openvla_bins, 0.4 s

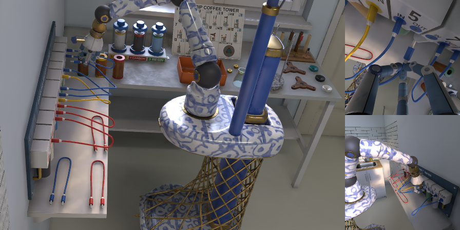R -381 -228 1984, -40 72 56, 1 -61 79, 0, tips 0 -8 143, 6 5 142, -5 4 142. Base. Camera 1253, 14 -79 -59

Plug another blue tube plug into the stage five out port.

122 134 131 126 118 124 0 128 128 128 128 128 128 128 128 128 128 128 128
